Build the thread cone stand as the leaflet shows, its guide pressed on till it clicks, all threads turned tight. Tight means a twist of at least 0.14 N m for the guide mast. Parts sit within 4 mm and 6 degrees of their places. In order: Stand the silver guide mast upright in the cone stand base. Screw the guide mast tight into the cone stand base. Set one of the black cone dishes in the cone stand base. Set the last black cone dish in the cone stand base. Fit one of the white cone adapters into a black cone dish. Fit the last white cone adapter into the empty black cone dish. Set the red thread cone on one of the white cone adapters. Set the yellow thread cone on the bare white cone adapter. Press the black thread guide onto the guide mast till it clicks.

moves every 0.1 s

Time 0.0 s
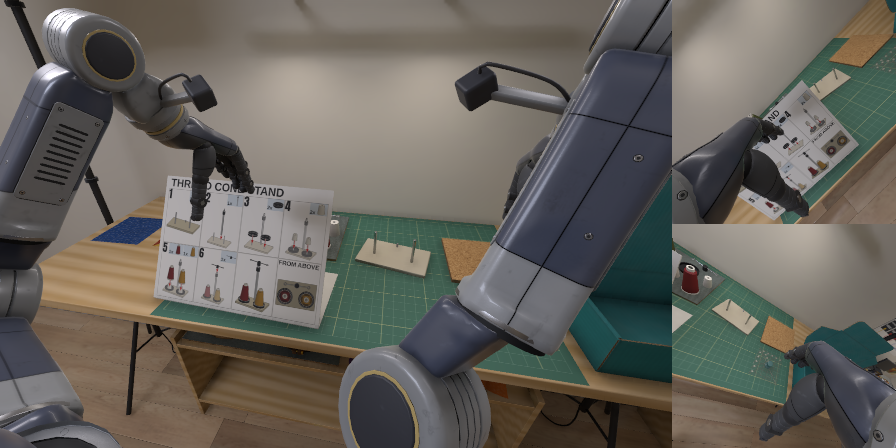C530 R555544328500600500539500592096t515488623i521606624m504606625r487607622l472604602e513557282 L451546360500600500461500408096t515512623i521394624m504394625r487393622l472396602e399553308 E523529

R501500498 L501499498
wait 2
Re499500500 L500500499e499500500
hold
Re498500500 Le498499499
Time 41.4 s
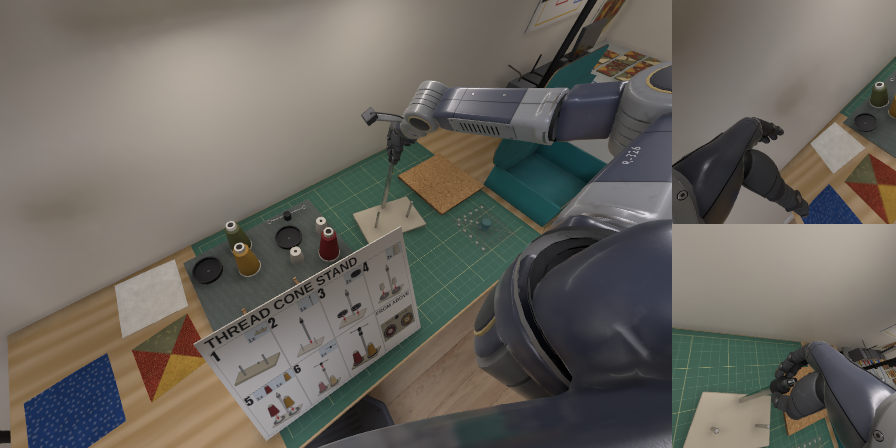C555 R535624398500600499501501600019t515529624i524562626m507563625r490541557l479541552e590544322 L371590291500600500539500408096t515512623i521394624m504394625r487393622l472396602e379585204 E477554

R503500500500547499500e469499523
R503499500500549499500
R503499500500550499500e461508524
R503499500500550499500
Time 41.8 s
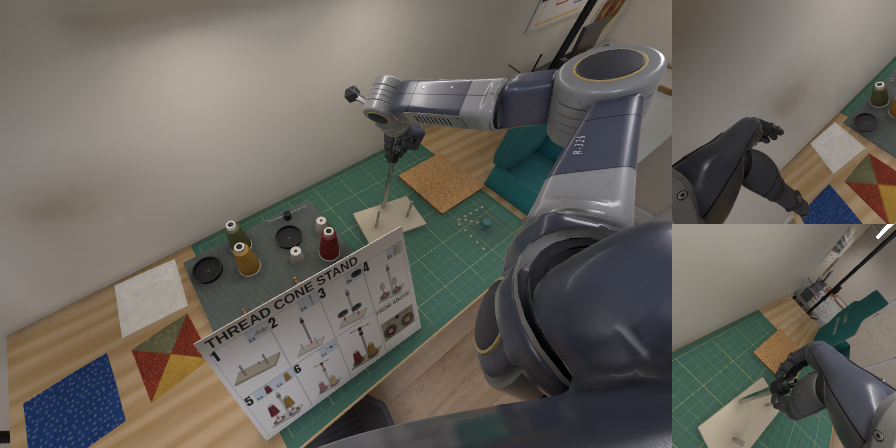C555 R536624398500600500574500568019t515528624i523561625m506562625r490543556l478542551e577546331 L371590291500600500539500408096t515512623i521394624m504394625r487393622l472396602e380585204 E477554

R503499499500549499500e457513520
R503499499499549500500
R503499499499547500500i499495498m500499499e457515513
R502499499500537500500
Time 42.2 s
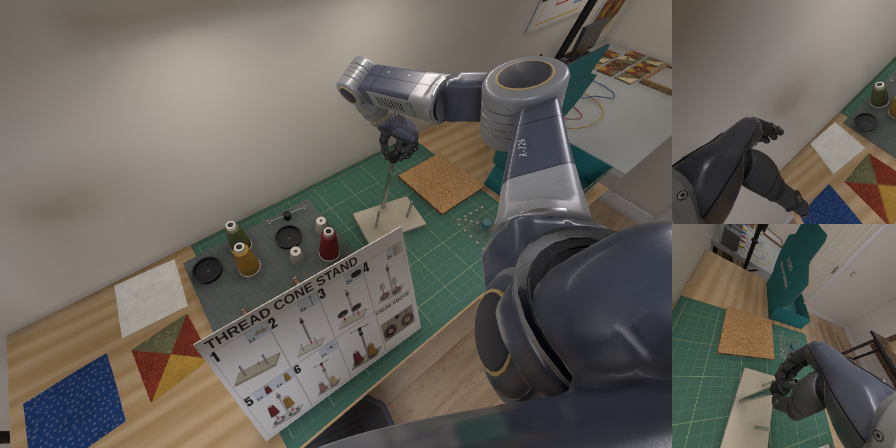C555 R536624398500600500599500511019t514527624i523560625m506562625r490543556l478542551e559552338 L371590291500600500539500408096t515512623i521394624m504394625r487393622l472396602e380585204 E477554

R502499499500525500500t502509498i500497499
R502499499500512500500t501502500i500499500m500499500
R502499499500500500500t501499500i500501500m500501500
R502499499500488501500t501497500i500502500m500502500
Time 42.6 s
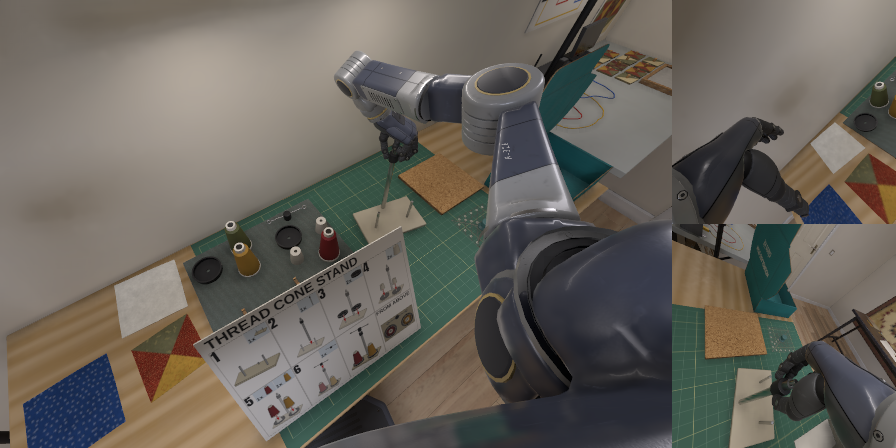C555 R536624398500600500600500492021t513525625i524561625m506563625r490543556l478542551e553555339 L371590290500600500539500408096t515512623i521394624m504394625r487393622l472396602e379585203 E477554

R502500499499476501500t501497500i500504500m500503500
R501500499499463500500t501496499i500508500m500505500r500500501l500500501e527485493
R501499499500454500500i500508500m500505500r500500503l500498504
R501499498500452501500t501498500r500499503l500499503
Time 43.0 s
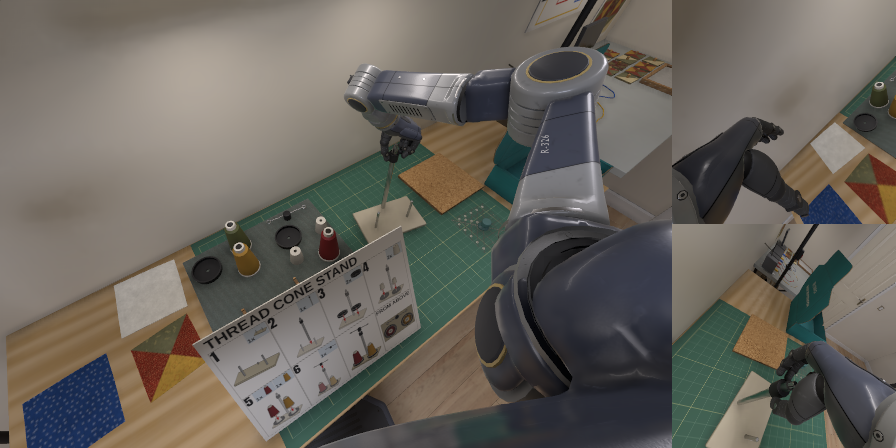C555 R536624398500600499587500549032t514521624i524569625m506568625r490542558l478541553e566548336 L371590290500600500539500408096t515512623i521394624m504394625r487393622l472396602e379585204 E477554

R500500498500452501500t501500500r500498507l501498505e539487482
R500500499500451501500t501502501m501501501l500500503
R500500499500451501500r500500504l500500503e537493477
R500499499500451501500t500502500r500500502l500500502
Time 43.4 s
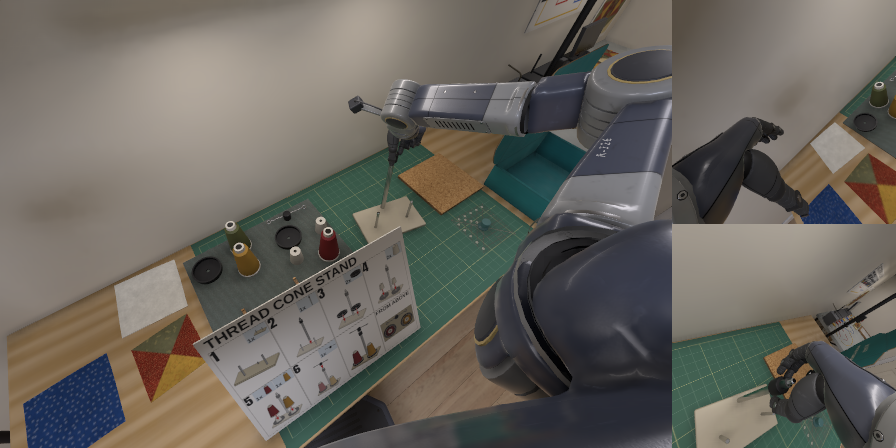C555 R536624398500600499540501592033t515522625i524571625m506570625r490541564l478540557e583544327 L371590291500600500539500408096t515512623i521394624m504394625r487393622l472396602e379585204 E477554

R500499499500453500500r500500502e529500478
R500499500501460501500e518495484
R501500500500466501500l501500501
R501499500500469501500t500505500i500495500m500494500l501499502
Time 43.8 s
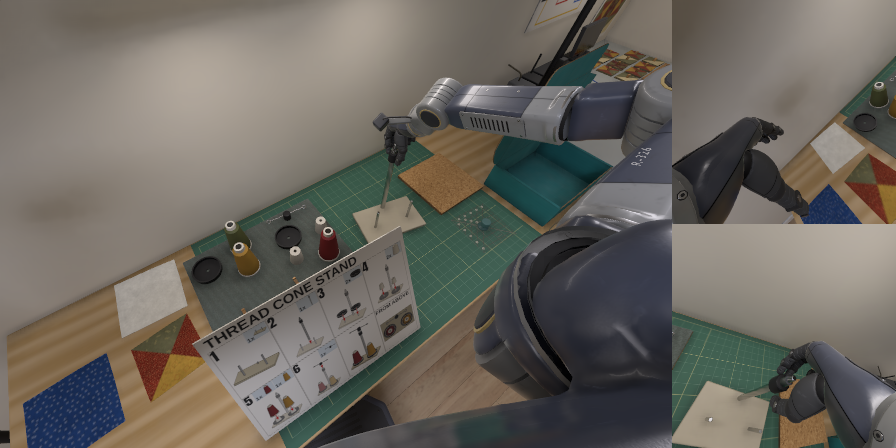C555 R536624398501600499473501596032t515524624i524570625m507570626r490541566l479540558e592543320 L370590291500600500539500408096t515512623i521394624m504394625r487393622l472396602e379585204 E477554

R500499500501470501500
R500499500501470501500i500495500m500494500
R501499500500470501500t500504500i500495500m500494500e506546495
R501499499500472500500t500499500i500495500m500494500e499548499
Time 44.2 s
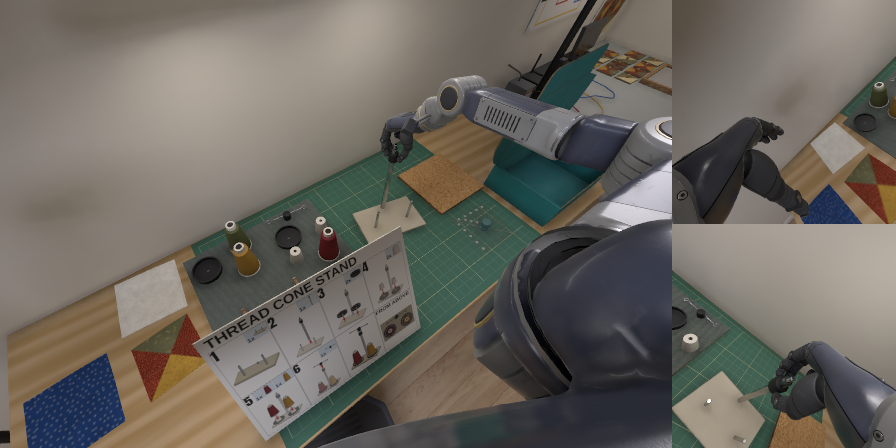C555 R536624399500600500434500575021t515528625i524565626m507562626r490540566l479539560e597558316 L370590291500600500539500408096t515512623i521394624m504394625r487393622l472396602e379585204 E477554

R501500499500475500500t500499500i500499500m500494500
R501501498500483500500t500503499i499497499m499498499
R501500497500494500500t501509498i499496498m499497497r500500498l500501498
R501500497500508499500t501513497i499493498m499496497r500500497l501500497
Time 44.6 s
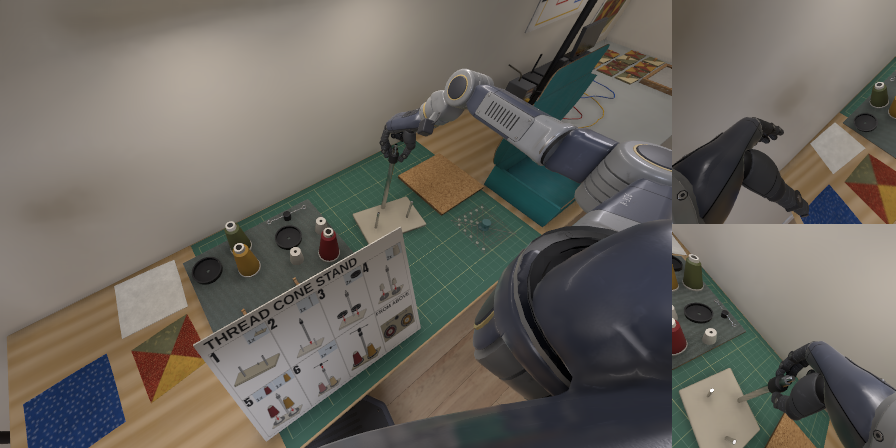C555 R536624398500600500422500562018t515529624i524565625m506560625r490541565l479539559e595567316 L371590290500600500539500408096t515512623i521394624m504394625r487393622l472396602e379585203 E477554

R501500498500519499500t501511497
R501499498500526499500m500495498r500500497l501500497e505477498
R500499498500529500500r500500497
R500499499501530500500i499492498l500500498e496464505
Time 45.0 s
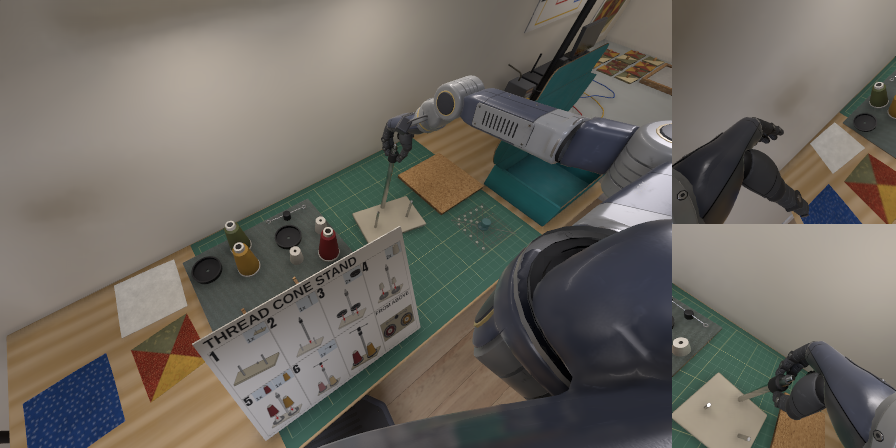C555 R536624398500600499452501587017t514530624i524565626m506560625r490540561l479539555e597559316 L370590291500600500539500408096t515512623i521394624m504394625r487393622l472396602e379585204 E477554

R500499499500531499500r500500497l500500498
R500499498500532499500t503508498i499494498m500497499l500500498
R500499499500533500500t503506499m500498500r500501497l500501498
R500499499500538500500t503507499l500501498
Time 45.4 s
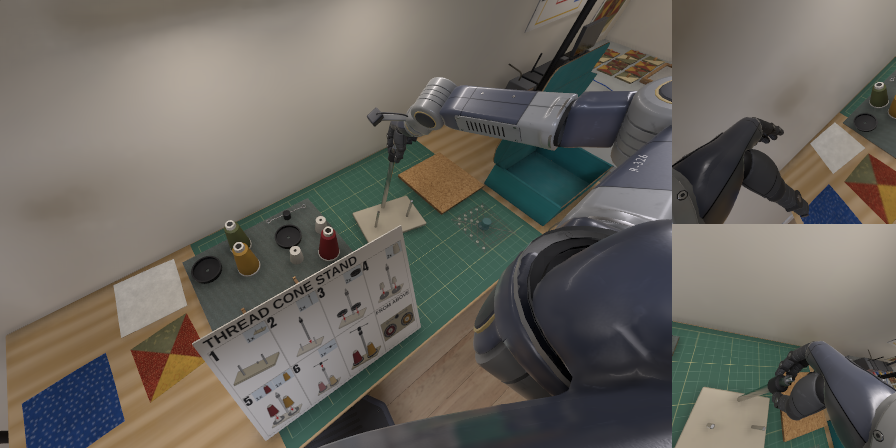C555 R536623398500600499499501600017t514529624i524564625m506559625r490541558l479540553e593547320 L370589291500600500539500408096t515512623i521394624m504394625r487393622l472396602e379584204 E477554

R500499499500544500500t503509498m500498499e473499523
R499499500501548500500t503511497r499501498l500501499e466500526
R499500501501550500500t503512497i498494499m500498499l500501499
R500499501500550500500e457509526
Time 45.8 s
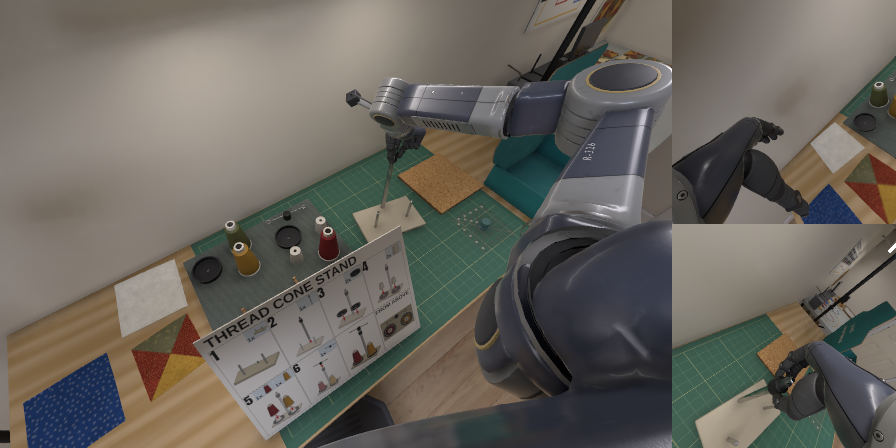C555 R536624398500600500558500581017t513528624i524563625m506558624r490542557l478541552e580549330 L370590291500600500539500408096t515512623i521394624m504394625r487393622l472396602e379585204 E477554

R500499501500550500500t505512497i499496499r500502499l500501499
R500500501500550499500e455513519
R501500501499549499500
R502499501499543500500
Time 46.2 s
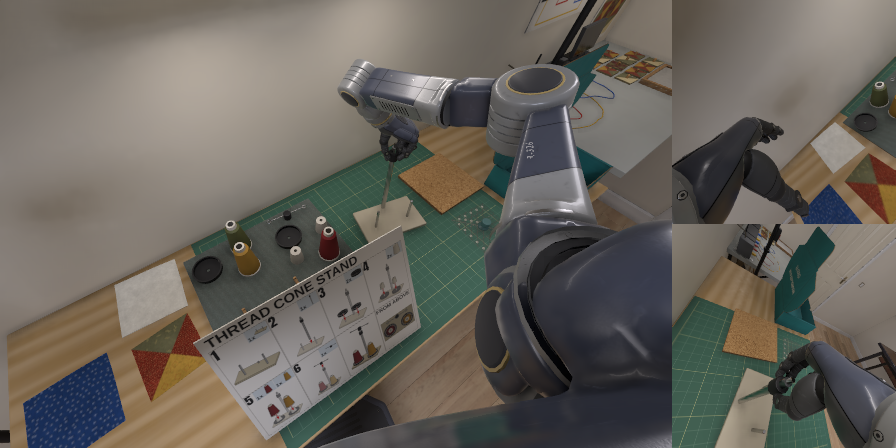C555 R536624398500600500599500513017t512528624i524563625m506559625r490543556l478542551e562554338 L371590291500600500539500408096t515512623i521394624m504394625r487393622l472396602e379585204 E477554

R502500501500533500500
R503500501500521500500t507513497
hold
hold
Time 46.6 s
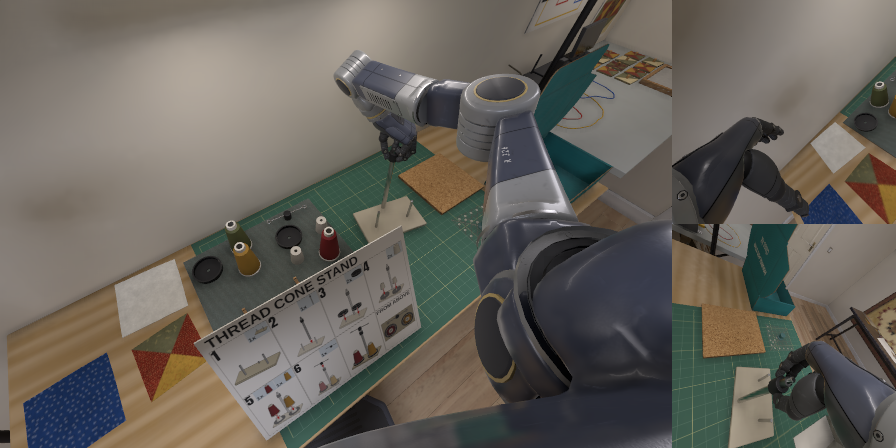C555 R536624398500600499599500487017t512529624i524563625m506559625r490543556l478542551e553558340 L371590291500600500539500408096t515512623i521394624m504394625r487393622l472396602e379585204 E477554

hold
R502500500
hold
hold
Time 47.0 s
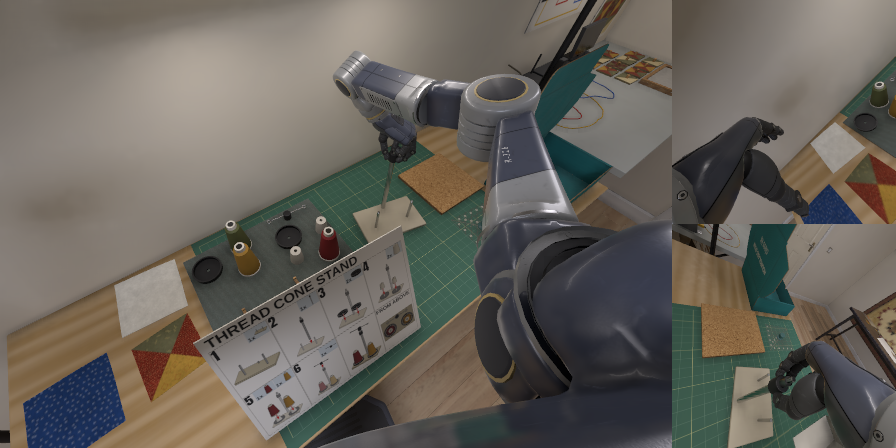C555 R535624398500600499599500487017t513529624i524564625m506559625r490543556l478542551e553558340 L371590291500600500539500408096t515512623i521394624m504394625r487393622l472396602e379585204 E477554

Rt507512497i499494498
hold
R503500502t504507498i499497499m500499499
R504500503t500501500i500499500m500499500
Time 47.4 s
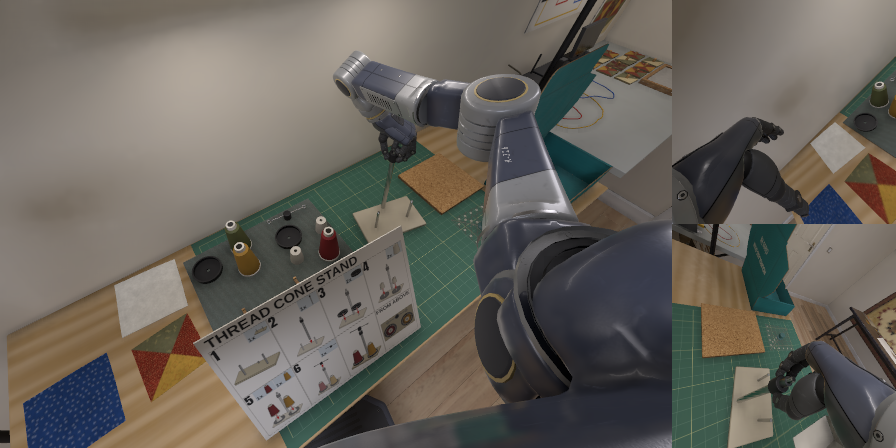C555 R536624398500600499599500487018t513529624i523564625m506559625r490543556l478542551e553558340 L371590291500600500539500408096t515512623i521394624m504394625r487393622l472396602e379585204 E477554

R504499503500495501500t500499500i500501500m500501500
R504499503500485501500t501498500i500503500m500503500
R503500502500473501500t501497500i500505500m500504500
R502500500500461501500t502496500i500506500m500509500r500499502l500499501e534486491
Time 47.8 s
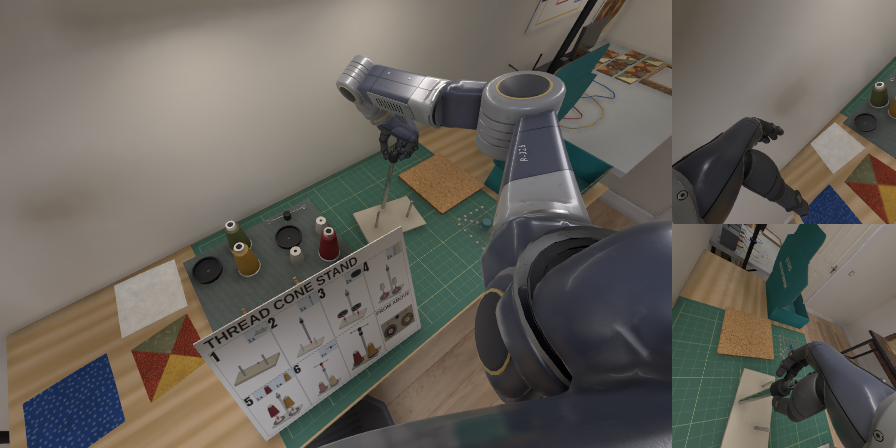C555 R536624399500600500598500517026t512524624i524567625m506563625r490543556l478542551e559556338 L371590291500600500539500408096t515512623i521394624m504394625r487393622l472396602e379585204 E477554

R502500498500454500500t503497500i500504500r500498504l500498504
R502500497500451500500t503497500r500496505l501497504
R501500498500451501500r500498506l501499505e541489480
R500500498500451501500t501501500r500500504
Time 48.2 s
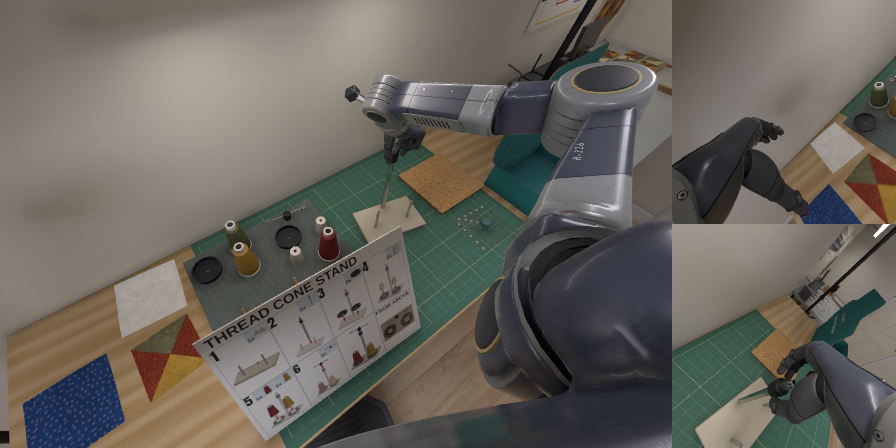C555 R536624399500600500561500579034t515521624i524570625m506570625r490540562l479539556e577550331 L371590291500600500539500408096t515512623i521394624m504394625r487393622l472396602e379585204 E477554

R500499499500451500500t500502500m501500500r500501503l500500502e537496476
R500499499500451500500r500500502l500500502e534497475
R501500499500454501500r500500502e527499478
R501500499500461501500r500500502l500500502e517496484
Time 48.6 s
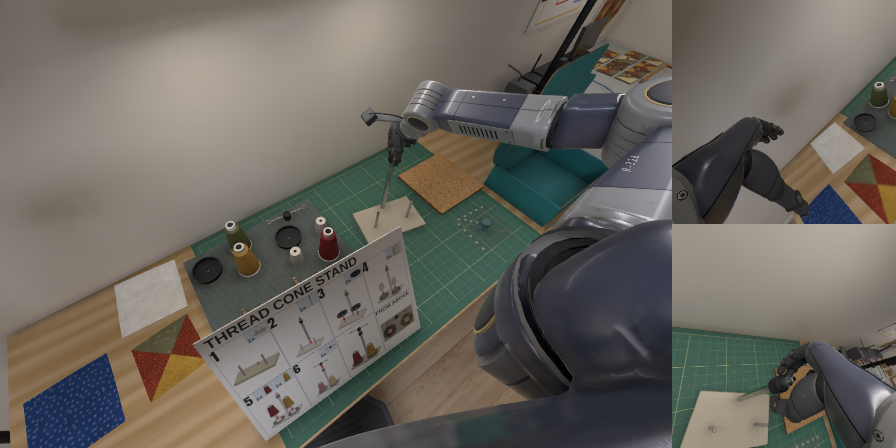C555 R536624398501600499495501600032t515523624i524570625m507570625r490540565l478539558e591548321 L370590291500600500539500408096t515512623i521394624m504394625r487393622l472396602e379585204 E477554

R501499500500466501500
R500498501500468501500t500505500i500496500m500495500l501500501
R500499500500468501500
R501499499501469501500t500505500i500496500m500495500
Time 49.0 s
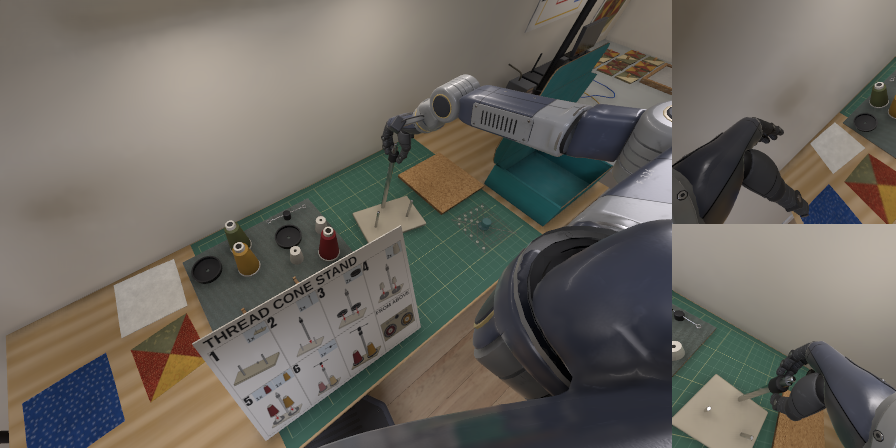C555 R536624398501600499453501588026t515526625i524567625m507567625r490541566l479539559e596553317 L371589291500600500539500408096t515512623i521394624m504394625r487393622l472396602e379585204 E477554

R501499499501470501500t500505500i500496500m500495500
R501500499500472500500t499504500i500496500m500495500e495533502
R500500499500477500500t499504500i500501500m500495500
R500500498500488500500t499501500i500499500m500499500
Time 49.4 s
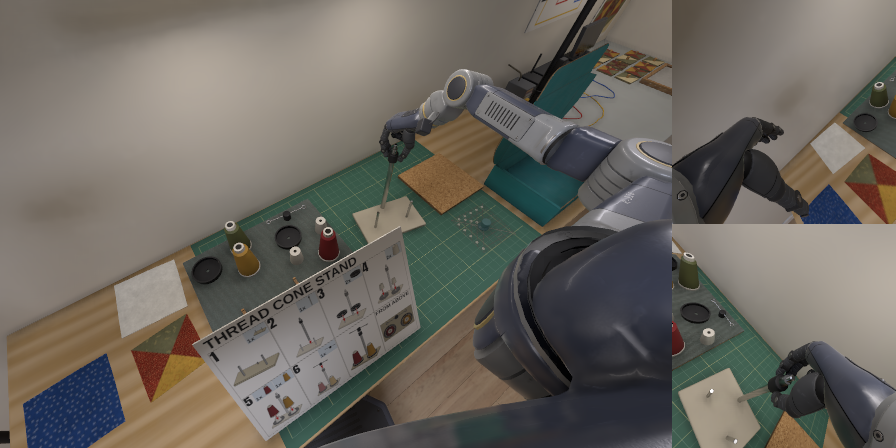C555 R536624399500600500421500561019t515530625i524567626m507562626r490541566l479539559e595566317 L370590291500600500539500408096t515512623i521394624m504394625r487393622l472396602e379585204 E477554

R500500498500500499500t501506498i499496499m500499499
R500499498500512499500t501510497i499493498m499497498r500500497l500500497
R501499498500522500500t502512496i499493498m499495498
R501499498500528500500r500500497e505477497
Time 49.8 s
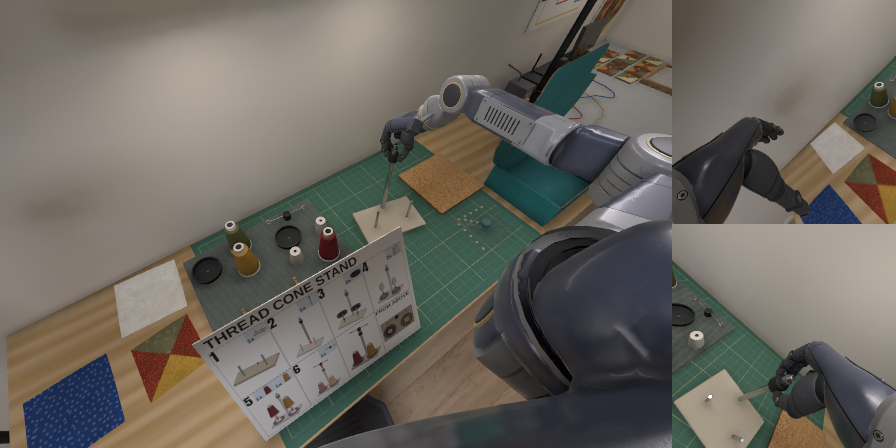C555 R536624398500600499437501577017t514531624i524566625m506561625r490541563l479539557e597563316 L371590291500600500539500408096t515512623i521394624m504394625r487393622l472396602e379585204 E477554

R500499499501530500500t503508498m500496499r500500497l501501498e500469503
R500499499501530500500t502507498m500498499l501501498e493463507
R500499499500531500500i499494499r500500497l500501498
R500499499499532500500r500500497l500500498
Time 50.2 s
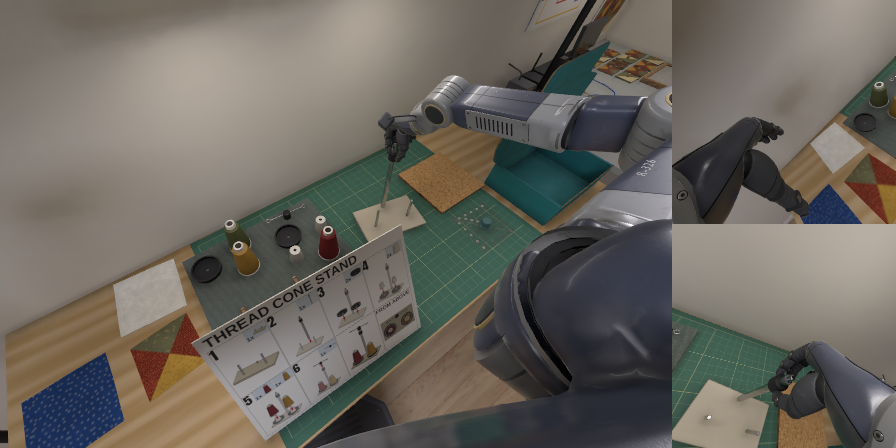C555 R536623398501600500478501597017t515530624i524565625m506560625r490541560l479541554e595548318 L370589291500600500539500408096t515512623i521394624m504394625r487393622l472396602e379584204 E477554

R500499500500533500500l500500498
R500499500500539500500t503510498r500501497l500501498
R500499500500546500500t503512497m500498499l500501498e471500524
R500499501501549500500i499494498
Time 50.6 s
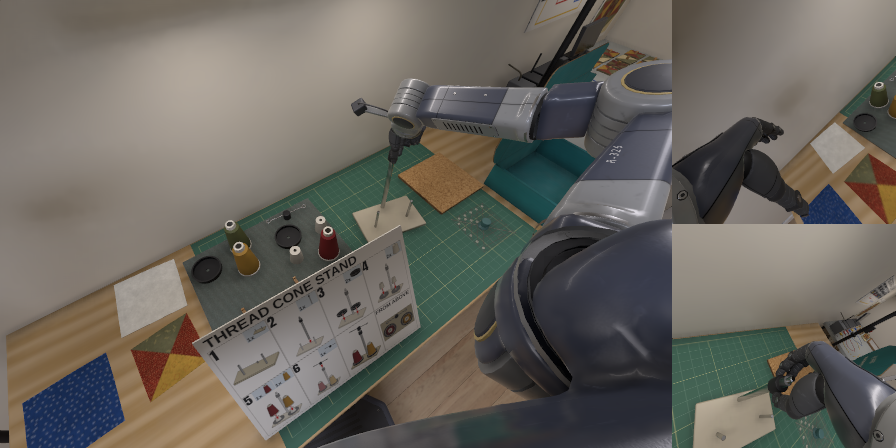C555 R536624398500600499538501592017t514529624i524564625m506560624r490541557l478541552e586547325 L370590291500600500539500408096t515512623i521394624m504394625r487393622l472396602e379585204 E477554

R500499501501550500500t504513496r499501499e462505525
R501499501500550500500t504513497i499495499
R501499502499550500500t505513497i499496499e455511522
R502499501499550500500r500501499
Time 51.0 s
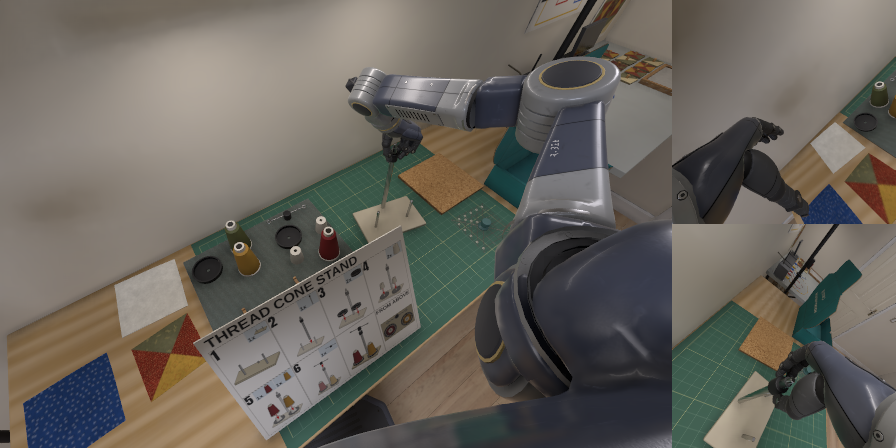C555 R536624398500600500586500550018t513529624i523563625m506559624r490542557l478541552e570550335 L371590291500600500539500408096t515512623i521394624m504394625r487393622l472396602e379585204 E477554

R502499501500549500500t506514497
R503500500500541500500
R503500500500530500500t506511497i500497499m500499500e470509507
R504500500500517500500t502504499i500499500m500499500
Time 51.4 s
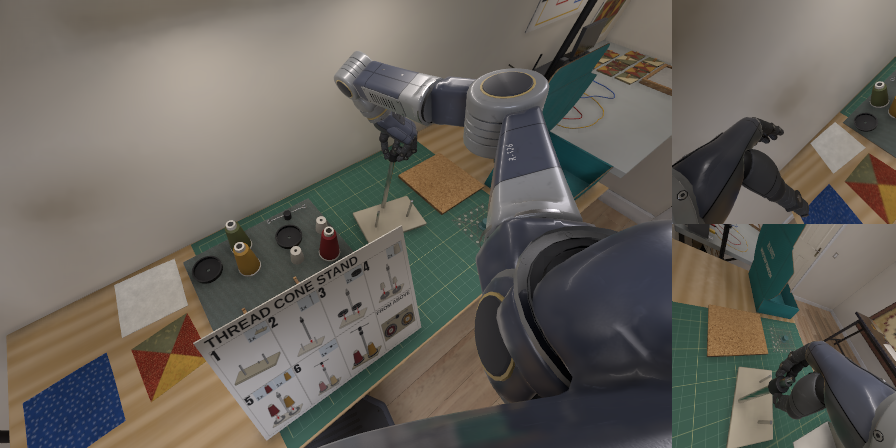C555 R536623398500600500600500490018t512529624i523564625m506560624r490543556l478541551e555556340 L371590291500600500539500408096t515512623i521394624m504394625r487393622l472396602e379585204 E477554

R504499501500505500500t500499500i500501500m500500499
R504500501499492501500t500498500i500502500m500502500
R503500501499480501500t501497500i500503500m500503500
R502500500499467501500t501497500i500505500m500504500
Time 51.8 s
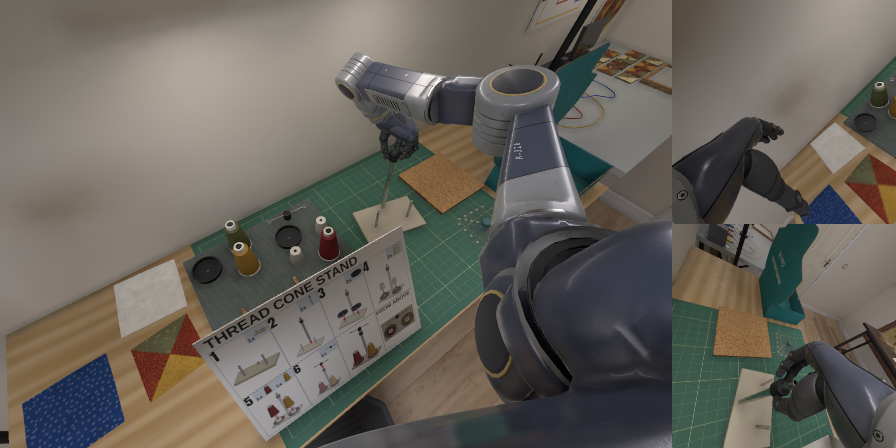C555 R536623399500600500600500510025t511524625i523566625m505563624r490543556l478541551e557555338 L371589291500600500539500408096t515512623i521394624m504394625r487393622l472396602e379585204 E477554

R502500499500457500500t503497499m500507500r500499502l500499503e538485488
R502500497500452500500t503498499i500503500r500498506
R501500497499451501500t503499499i500502500m501505501r500499504l501497504e540485482
R500500498499451501500t502501500r500499503l501499505
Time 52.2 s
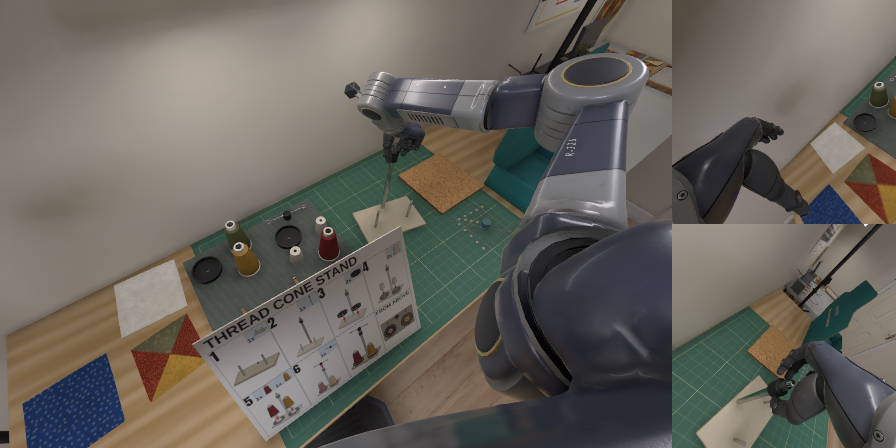C555 R536624398500600499568500573033t515522624i523570625m506569625r490541561l479539555e574549333 L371590290500600500539500408096t515512623i521394624m504394625r487393622l472396602e379585204 E477554

R500500499500451501500r500500502e538493477
R500500499500451501500
R501500499500452501500t500501500r500500502l500500502e532501476
R501500499500457501500r500500502e522496481
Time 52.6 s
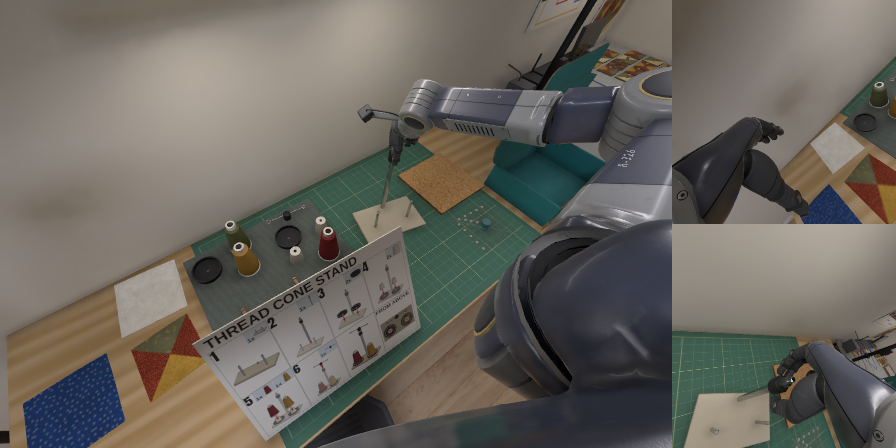C555 R536624398501600499502501600032t515523624i523570625m506570625r490541563l479539559e590547322 L370590291500600500539500408096t515512623i521394624m504394625r487393622l472396602e379585204 E477554

R501499499500464501500r500500502
R500499500501467501500t500502500i500497500m500497500r500499503
R500499501501469501500t500504500i500496500m500495500
R501499500500469501500i500496500
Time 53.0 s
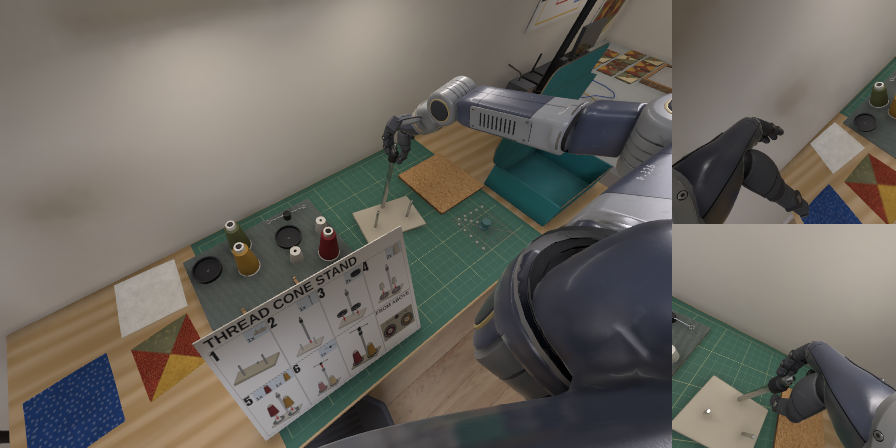C555 R536624398501600500454501589026t516525624i523567625m506567625r490540566l478539559e596550317 L370590291500600500539500408096t515512623i521394624m504394625r487393622l472396602e379585204 E477554

R501499499500469501500t499504500i500496500m500495500
R501500499500471500500t499503500i500495500m500495500e499535499
R501500498500474500500t500503500i501500500m500495500
R500500498500482500500t500503500m500495500
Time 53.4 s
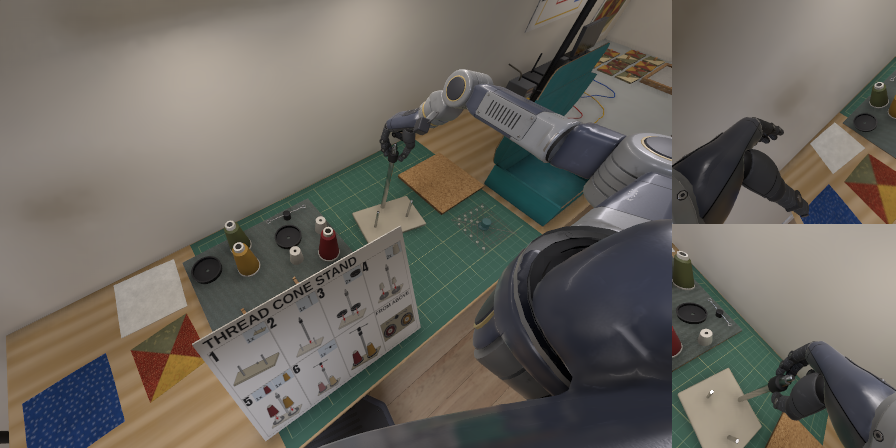C555 R536624398500600500422500563020t515529624i524567626m506562626r490540566l479539559e596564316 L370590291500600500539500408096t515512623i521394624m504394625r487393622l472396602e379585204 E477554

Rt500504501m500500499
R500500497500507500500t500499500i499498499m500499499
R501500497500518500500t500503499i499496499m500497499r500501499
R501499498500525500500t501507498i499494499m500494499r500500497l500500498e505478497
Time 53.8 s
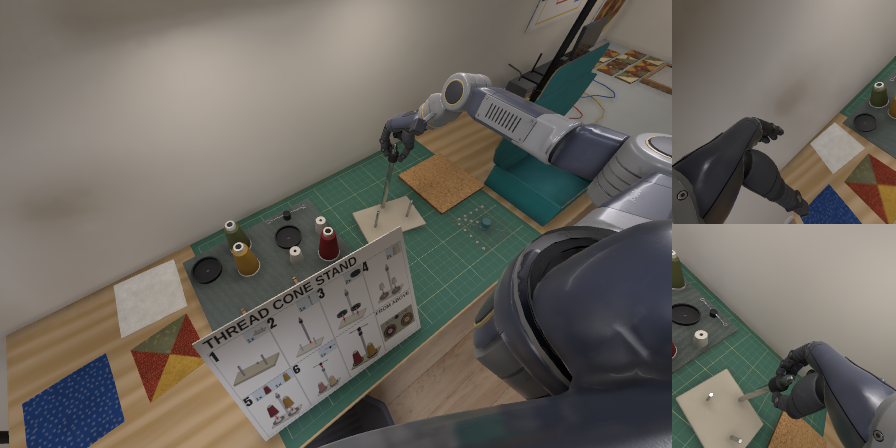C555 R536624398500600500432500574019t515530624i524566625m506562626r490540566l479539559e597563316 L371589291500600500539500408096t515512623i521394624m504394625r487393622l472396602e379585204 E477554

R501499499500528499500t501511497i499493499m500493498l501500497
R500499499501530499500r500500497
R500499499501531500500i499493498m499493497r500500497l501501497e490466509
R501499498500531500500t502507498i499496499m499495498r500500497
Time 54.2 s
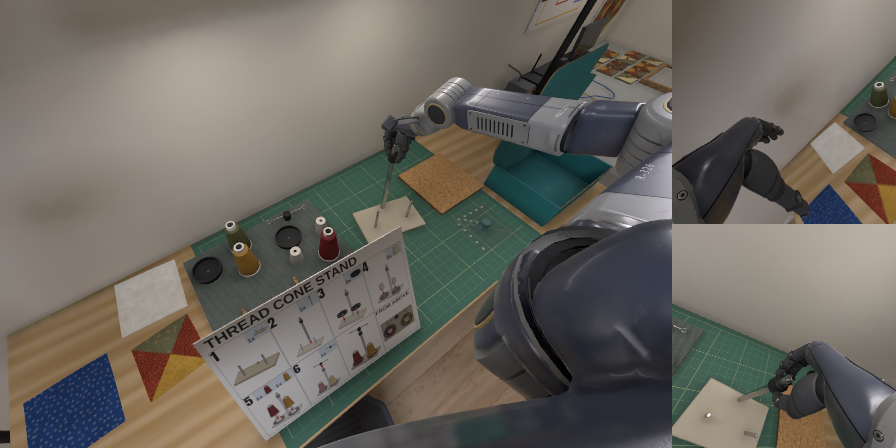C555 R536624398500600500471500596017t514530624i524565625m506560625r490540562l479540556e595550318 L370590291500600500539500408096t515512623i521394624m504394625r487393622l472396602e379585204 E477554

R501499499500531500500r500500497l500500498e484483513
R500499500500535500500r500500497l500500498
R500499499500542500500l500500498e475496520
R500499500500547500500t502509498i499495499r500501498l500501498
